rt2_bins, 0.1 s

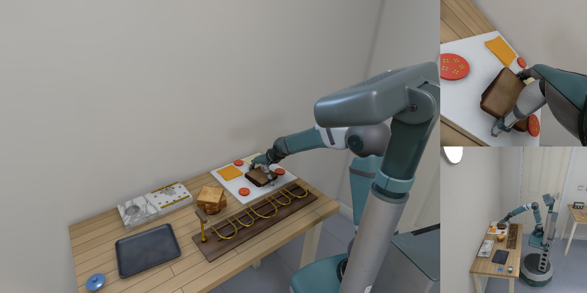R 563 111 21, 3 -8 -100, 95 30 0, 96, tips 15 -20 120, 22 119 118, 5 120 122. Camera -306 504 731, 84 -20 -50, -26 -96 -4

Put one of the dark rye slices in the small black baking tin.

0 128 128 128 128 128 128 0 128 126 127 128 128 128 127 129 128
